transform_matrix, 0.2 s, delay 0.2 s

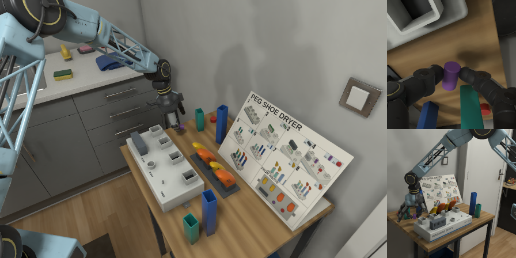R 789 -215 72, 2 -22 -98, 97 24 -4, 19, tips 0 -22 175, 30 100 174, 0 20 178, -30 98 175. Base. Camera -33 -449 753, 75 15 -64, 17 -99 -3
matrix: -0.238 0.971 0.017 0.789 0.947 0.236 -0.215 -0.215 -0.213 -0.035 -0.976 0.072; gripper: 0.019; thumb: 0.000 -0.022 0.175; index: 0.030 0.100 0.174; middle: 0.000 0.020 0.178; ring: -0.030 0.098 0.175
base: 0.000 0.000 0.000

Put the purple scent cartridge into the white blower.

matrix: -0.480 0.877 0.013 0.788 0.874 0.480 -0.083 -0.217 -0.079 -0.028 -0.996 0.119; gripper: 0.004; thumb: 0.000 -0.013 0.173; index: 0.030 0.095 0.176; middle: 0.000 0.007 0.173; ring: -0.030 0.095 0.176
